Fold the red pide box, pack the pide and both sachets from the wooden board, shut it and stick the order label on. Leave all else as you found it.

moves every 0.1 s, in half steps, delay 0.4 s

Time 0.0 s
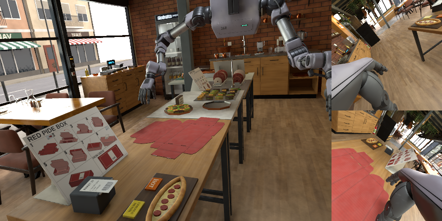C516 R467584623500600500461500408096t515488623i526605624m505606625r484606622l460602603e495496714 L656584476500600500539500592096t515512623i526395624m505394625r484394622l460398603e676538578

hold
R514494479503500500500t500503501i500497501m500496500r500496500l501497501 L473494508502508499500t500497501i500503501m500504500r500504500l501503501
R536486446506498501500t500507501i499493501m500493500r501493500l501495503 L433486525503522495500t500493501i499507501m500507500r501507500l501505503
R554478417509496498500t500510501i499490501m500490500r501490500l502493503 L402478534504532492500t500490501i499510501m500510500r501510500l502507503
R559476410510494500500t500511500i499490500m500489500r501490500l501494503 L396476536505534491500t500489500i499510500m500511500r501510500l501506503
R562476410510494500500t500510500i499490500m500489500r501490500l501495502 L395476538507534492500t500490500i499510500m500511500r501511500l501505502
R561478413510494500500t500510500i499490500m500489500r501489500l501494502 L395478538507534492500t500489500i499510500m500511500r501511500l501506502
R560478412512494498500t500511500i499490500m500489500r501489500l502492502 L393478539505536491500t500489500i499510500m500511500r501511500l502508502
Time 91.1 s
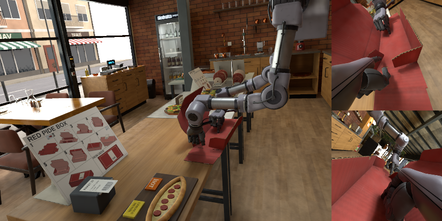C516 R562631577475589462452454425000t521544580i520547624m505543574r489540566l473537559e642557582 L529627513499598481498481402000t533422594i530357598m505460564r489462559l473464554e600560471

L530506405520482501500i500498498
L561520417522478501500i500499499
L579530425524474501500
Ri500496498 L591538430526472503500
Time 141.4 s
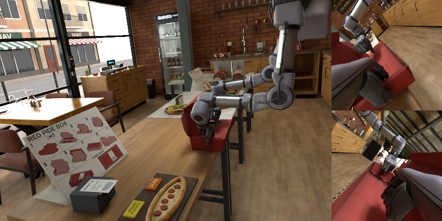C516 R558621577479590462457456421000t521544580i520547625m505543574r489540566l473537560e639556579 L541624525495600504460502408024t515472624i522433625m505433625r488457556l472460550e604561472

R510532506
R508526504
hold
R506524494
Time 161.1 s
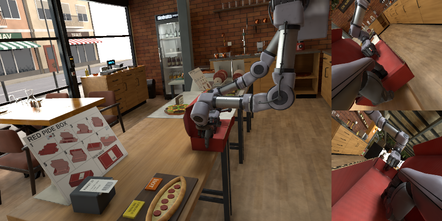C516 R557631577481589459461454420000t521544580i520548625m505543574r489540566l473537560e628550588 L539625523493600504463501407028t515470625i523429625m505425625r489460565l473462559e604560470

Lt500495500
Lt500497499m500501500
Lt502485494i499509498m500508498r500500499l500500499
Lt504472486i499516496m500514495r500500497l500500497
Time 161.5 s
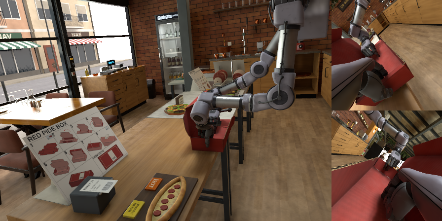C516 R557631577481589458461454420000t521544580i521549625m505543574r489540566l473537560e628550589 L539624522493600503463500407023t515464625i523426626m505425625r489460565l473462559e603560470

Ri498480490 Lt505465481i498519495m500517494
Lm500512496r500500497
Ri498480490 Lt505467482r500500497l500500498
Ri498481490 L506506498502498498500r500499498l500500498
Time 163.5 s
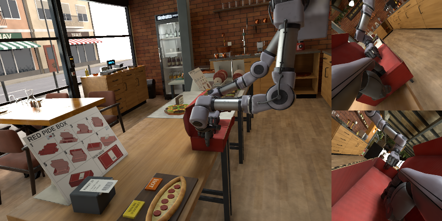C516 R556631576481589458461454420000t521544580i520547625m505543574r489540566l473537560e628550588 L539624521498599515463513408005t514457623i522437624m505437623r488454559l472460551e601559464

Ri499481490 L504492500522500491500i499513495m500511495
L502492500520500491500i499514495m500512495
L502490502518500491500r500501498
L500490502518500493500
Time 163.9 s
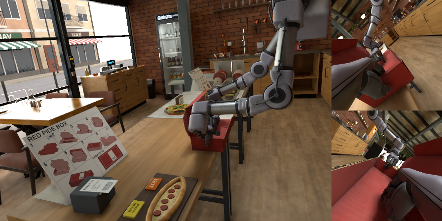C516 R556631576481589458461454420000t521544580i520548625m505543574r489540566l473537560e628550588 L539624521504595530465529411004t514456623i522437624m505436624r488455559l472460551e596557459

L500490502518500493500
L500488502518500493500
L500488502
L502488502506502498500
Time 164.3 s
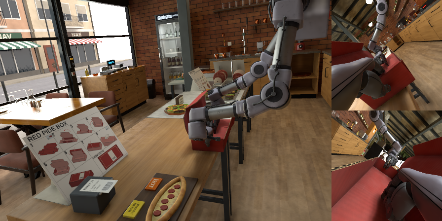C516 R557631576481589458461454420000t521544580i520547625m505543574r489540566l473537560e628550588 L540624521509591541467541415004t513455623i522436625m505436624r488456557l472460551e593556457

L502490504498502502500
L502490506490502504500
L504492508480502509500
Ri498481490 L504496510474502511500t509467481m500513493
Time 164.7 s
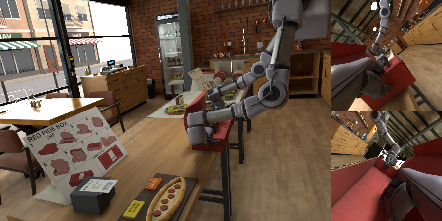C516 R557631576481589458461454420000t521544580i520548625m505543574r489540566l473537560e628550588 L540624521511588547469548418005t513456623i522436625m505436625r488457556l472460551e590555457

L507498512472500511500
L506500512472500511500
L506506510476500509500
L506508510480500507500
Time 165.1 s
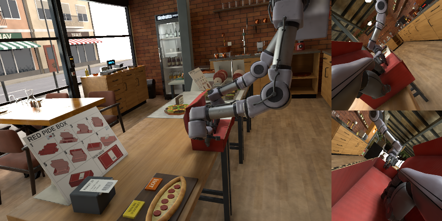C516 R557631576481589458461454420000t521544580i520547625m505543574r489540566l473537560e628550588 L540624521507593536466536413004t513455623i522436625m505436625r488457556l472460551e593556457

L506512510482500507500
L506516510482500507500
Ri499483491 L506520510480500505500t505468481
L506520510482500505500
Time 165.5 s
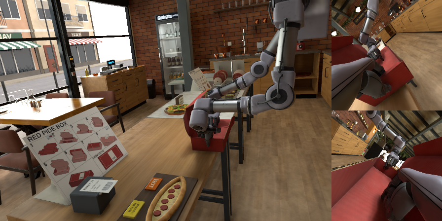C516 R556631576481589458461454420000t521544580i520546624m505543574r489540566l473537560e628550588 L539624521500598519464517408004t514455623i522436624m505436624r488457554l472460551e599558462

Ri499484492 L506522508488500503500
hold
L506520508494502498500
Ri499483492
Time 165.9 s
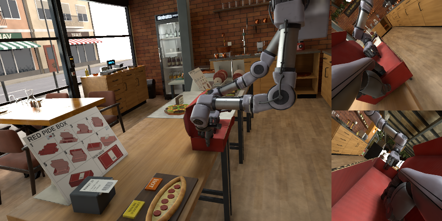C516 R556631576481589458461454420000t521544580i520545624m505543574r489540566l473537560e628550588 L539624521495600508464506407003t514454623i522436624m505436624r488458552l472460551e602559466

hold
hold
Ri499483491 L506518508498500496500t504478490i499510497m500509497r500500501
Ri499484492 L506514508502500494500t501495498i500502499m500502499
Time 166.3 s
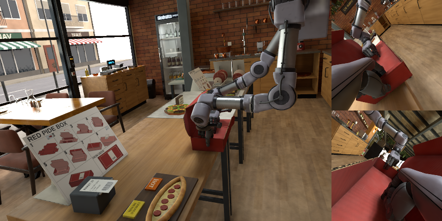C516 R556631576481589458461454420000t521544580i520545624m505543574r489540566l473537560e628550588 L539624521493600506463503407003t514454623i522436624m505436623r488458552l472460551e603560467

L506510508504500494500t500500499i500499500m500499500r500500501
Ri499484492 L506508508504500496500t500500499r500500501
L506504508506500496500i500498500m500498500
Ri499485492 L508498506508500496500t500499499
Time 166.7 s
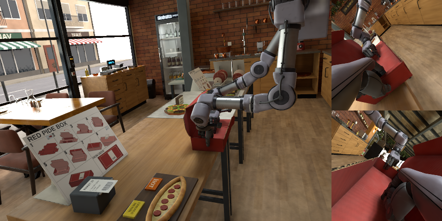C516 R556631576481589458461454420000t521544580i520545624m505543574r489540566l473537560e628550588 L539624521494600507463505407004t514455623i522436624m505436624r488458552l472460551e603560467

L506486502512498499500t500501499i500496500m500496500
Ri499485493 L504468498516498503500t501509500i501492501m500492501r500502505l500501503
Ri499484492 L496450492518500495500t502518500i501489501m500488502r500502507l501502505
L489440488519502483500t502523500i501487501m500487502l501502506
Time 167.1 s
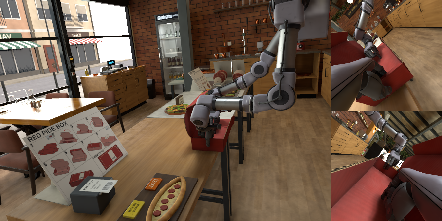C516 R556631576481589459460454420000t521544580i520546624m505543574r489540566l473537560e628550588 L540624522496599512464510407010t514460624i522435624m505434623r488458553l472460551e602560466

Ri499484493 L483440483519504475500t501516500i501490500m500490500r500500507l500501505
Ri499483492 L481446479517502471500t500506500i500495500m500495500r500500506
L483464481509490474500i500499500m500499500r500500505l500500502
L487480485501478478500i500502500m500502500
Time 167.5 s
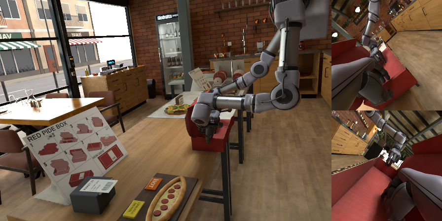C516 R557631577481589459461454420000t521544580i520548625m505543574r489540566l473537560e628550589 L540617521498597522465520409033t515473624i523425625m505424625r489460558l473462555e602558458

Ri499485493 L493492486495472478500i500503500
L491494486495472478500i500503500m500503500
L487494485495472478500i500503500m500503500
L489494482495472480500i500503500m500503500
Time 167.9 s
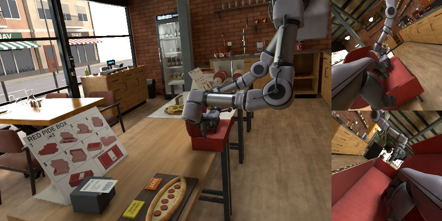C516 R557631576481589459461454420000t521544580i520547625m505543574r489540566l473537560e628550589 L537607518514594531473534410051t515483624i524418625m505417625r489460565l473462559e592553449

Ri499484492 L489496480493472480500m500503500
L489496480493472480500
L487496483495472480500
Ri499483491 L487496481495472480500
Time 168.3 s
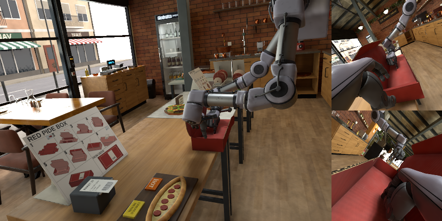C516 R557631577481589459461454420000t521544580i520548625m505543574r489540566l473537560e628550589 L535605515523592532497533406047t515483624i523422625m505421625r489460566l473462559e591550444

L487496481495472480500
Ri499482491 L487496481495472478500
Ri499484492 L489496480495472478500
L489496482495474480500
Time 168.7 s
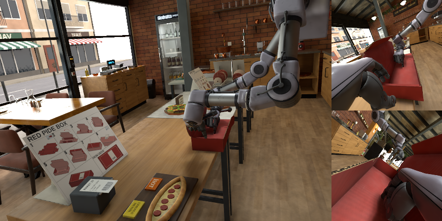C516 R557631577481589458461454420000t521544580i520548625m505543574r489540566l473537560e628550589 L532604511529590533520528406045t515483624i523423625m505423625r489460566l473462559e591548439

L493498488495482488500
Ri499483492
hold
hold
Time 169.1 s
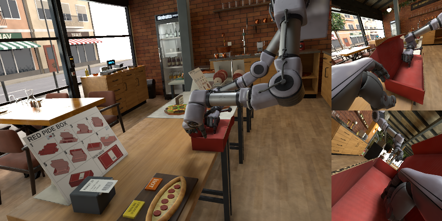C516 R557631577481589458461454420000t521544580i521548625m505543574r489540566l473537560e628550589 L530603507536586536542520412045t515483624i523423625m505423625r489460566l473462559e591545435

Ri498481491 L494500498504488496500
L486500499510474490500
L480502499511468488500
L480502501511466488500
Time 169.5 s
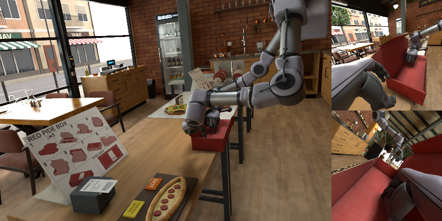C516 R557631577481589458461454420000t521544580i521548625m505543574r489540566l473537560e628550589 L529602507537585537548517414045t515483624i523423625m505423625r489460566l473462559e591544433

Ri499482491 L482502501511466488500
L484502499511466488500
Ri499483491 L482500499512466490500
L482500501511466488500
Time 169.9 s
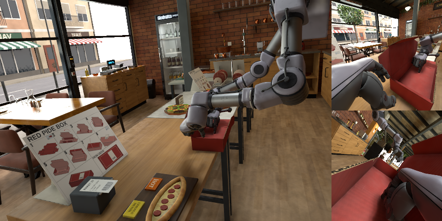C516 R556631576481589459461454420000t521544580i520546624m505543574r489540566l473537560e628550588 L526602507535580548563518424045t515483624i523423625m505423625r489460566l473462559e592543431

Ri499484492 L482502501511466488500
Ri499483491 L482502503511466488500
L484500501511466488500
L484500501511466488500
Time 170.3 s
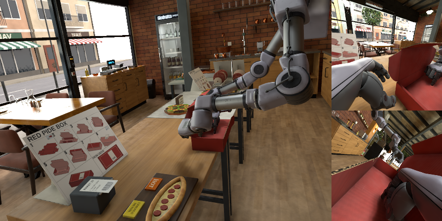C516 R556631576481589459461454420000t521544580i520547624m505543574r489540566l473537560e628550588 L521602507528573562581517443045t515483624i523423625m505423625r489460566l473462559e594542430

L482500501512468490500
L484502503512468490500
Ri499482491 L484504503509466488500
L486504505509466488500
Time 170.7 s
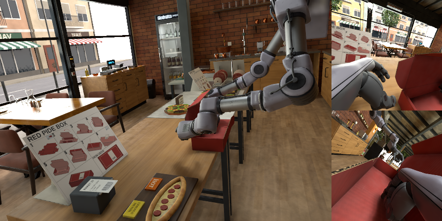C516 R557631576481589458461454420000t521544580i520548625m505543574r489540566l473537560e628550588 L517602508518565574593513466045t515483624i523423625m505423625r489460566l473462559e598544430

Ri499481490 L484504509511468488500
L479506513510472490500
L455514532506486494500
L438522553502502498500
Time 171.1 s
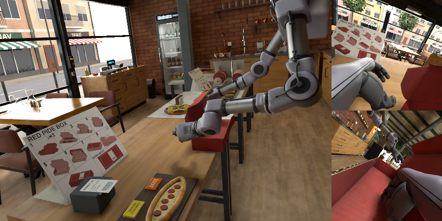C516 R556631576481589458461454420000t521544580i520548625m505543574r489540566l473537560e628550588 L513602508505558581599506489045t515483624i523423625m505423625r489460566l473462559e603547433

L457518568500512500500
L499512564500516500500
L534510543500516500500
L543504516500516500500
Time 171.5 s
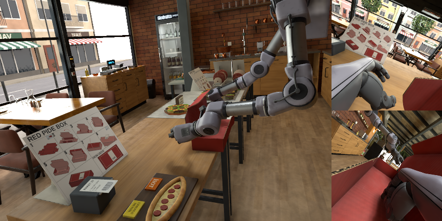C516 R556631576481589458461454420000t521544580i520547625m505543574r489540566l473537560e628550589 L505603513497553585600500504045t515483624i523423625m505423625r489460566l473462559e606552443

L550502496498516500500
L552502494500516500500
L550502500500516500500t500502501
L548500510500518498500t500504501
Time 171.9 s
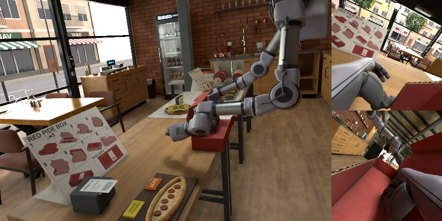C516 R556631576481589458461454420000t521544580i520547625m505543574r489540566l473537560e628550588 L505605524506553585600500493044t515482624i523423625m505423625r489460566l473462559e599556453

L537490522500520498500t500505501
L527482535500520500500t501508501
L514478547500520500500t502510501
L506482554502516498500t503509500
